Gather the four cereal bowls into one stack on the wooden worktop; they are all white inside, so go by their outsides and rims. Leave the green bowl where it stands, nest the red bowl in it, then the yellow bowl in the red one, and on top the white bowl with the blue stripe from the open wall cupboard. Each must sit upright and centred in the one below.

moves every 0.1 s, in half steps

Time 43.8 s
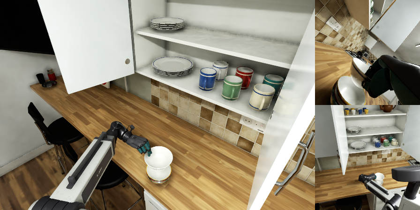C534 R486697423552580469568440458000t515536621i523549619m506548621r492529564l483531556e434672423

R501502502
R499518503
R499538503498500501500
R499552503499500503500
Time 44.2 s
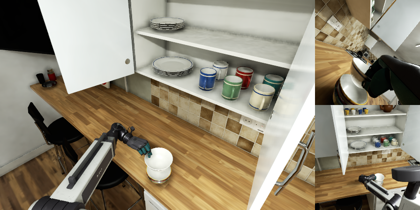C534 R486702423552580469568440458000t515536621i523549619m506548621r492529564l483531556e434676423

R499556503
R499546503
R499530503
R499514503
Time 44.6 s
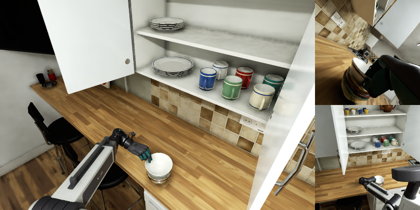C534 R486712423551580469569440458000t515536621i523549619m506548621r492529564l483531556e434683423

hold
hold
R501502502500500500500t503533483i496487494m498483489
R501504502t501512496i499496499m500494497r500500499
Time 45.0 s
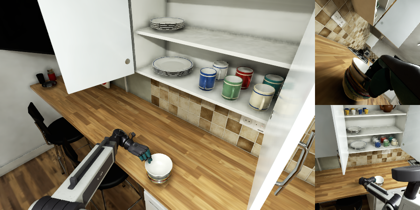C534 R486713423551581469569441458000t515536621i523549619m506548621r492529564l483531556e434684423

Rt500499500i500501500m500501500r500500501
Rr499500500
R499498503m499501500r500500499
Rt499501499i499499500m500501500r500500499
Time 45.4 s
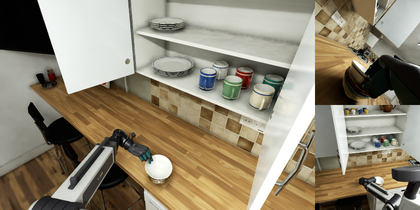C534 R486713423551581469569441458004t515532622i524552620m506550622r492529565l483531556e434684423

R498496504t499499499i499500500m500503500
Rt500496499i500506501m500509500r500500503l500499504
R498496504t500493500i501513503m500513501r499501506l499500505
R498496504t500492501i501518502m500515501l499500510
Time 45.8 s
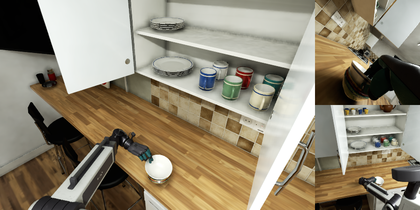C534 R486712423551580469569441458014t515529621i524559622m506558622r492529568l483531559e434684423

R497494502t500491501i500514501m500514501l500500506
R493492505t500491501i499511500m500512500r500501503l500500503
R486488507m500509500r500501503l500500505
R481486508r500501503
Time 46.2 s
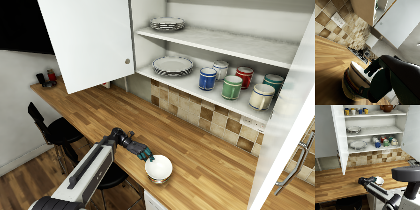C534 R484711424551580469569441458038t515520622i524574624m506572623r492530572l482531564e432682424

R478484507t501500500r500501503
R478486507500498500500r500501503l500501502
R489492505
Rl500501502
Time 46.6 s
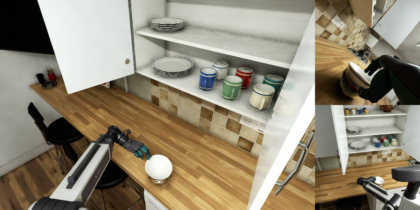C534 R480707425551580470569441459042t515519622i523576623m506576623r492531577l482531569e429680424

R501500502l500501502
hold
R501502504
R506512515
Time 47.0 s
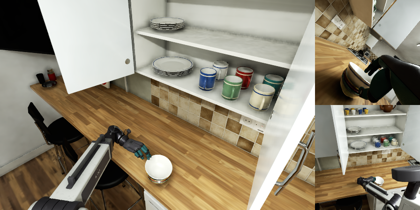C534 R480707425551580470569441459042t515519622i523576623m506576623r492532578l482532570e429680425

R509522523
R508524519
R504522509
R501522502
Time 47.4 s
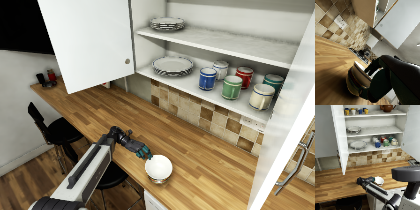C534 R481712429551580470569440459043t515519622i523577623m506577623r492532578l482532571e430684428

R501522502
R501512502501500502500i501498500
hold
hold
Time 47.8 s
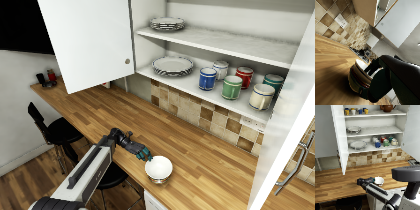C534 R481715428551581470569441458043t515519622i524577623m506577623r492532578l482532571e430686428

hold
R493476507i500498499
R485450513500498500500
R472430519501494502500
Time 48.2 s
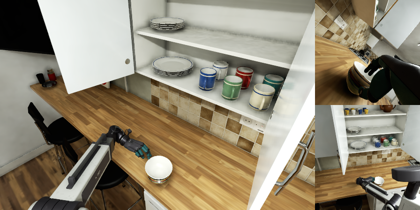C534 R479709430551581470569441459042t515519622i524575623m506576623r492532578l482532571e429681429

R459420525503488505500i500501500
R451418528502486506500
R453422527502486506500
R463440523503488505500
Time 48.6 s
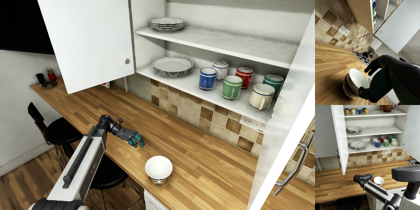C534 R469692435550584477576445464042t515519622i524576623m506576623r492532578l482532571e420665429

R474460515502492503500
R487480509
R498494504
hold
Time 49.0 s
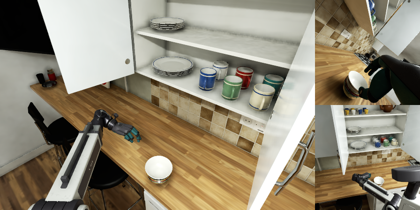C534 R466686437549585480578447467042t515519622i524576623m506576623r492532578l482532571e417659429

hold
hold
hold
hold
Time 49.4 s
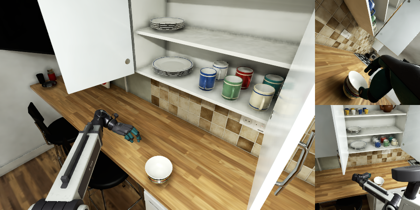C534 R466686437549585480578447467042t515519622i524576623m506576623r492532578l482532571e417660429

hold
hold
hold
hold
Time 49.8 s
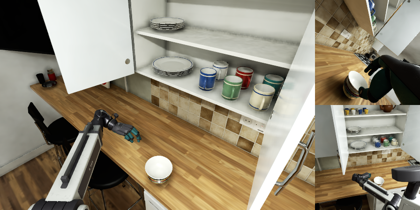C534 R466686437549585480578447467042t515519622i524576623m506576623r492532578l482532571e417660429

hold
hold
hold
hold
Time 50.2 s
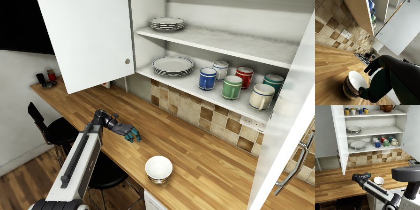C534 R466686437549585480578447467042t515519622i524576623m506576623r492532578l482532571e417660429

hold
hold
hold
hold
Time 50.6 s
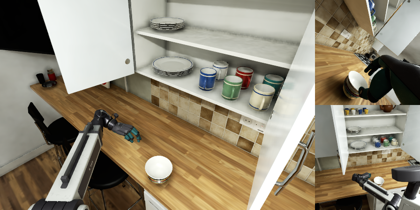C534 R466686437549585480578447467042t515519622i524576623m506576623r492532578l482532571e417660429

done
